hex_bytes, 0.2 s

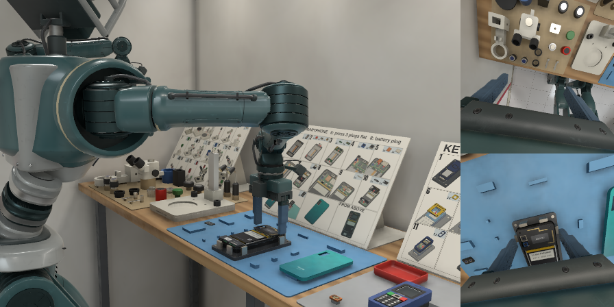R 101 367 1109, 0 100 0, 59 0 -81, 81. L -357 119 1551, 0 100 0, 60 0 -80, 110. Base. Camera 415, 0 17 99, 100 -1 0

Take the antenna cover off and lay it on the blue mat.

7FA802814800800800405800800800800800800000800800800
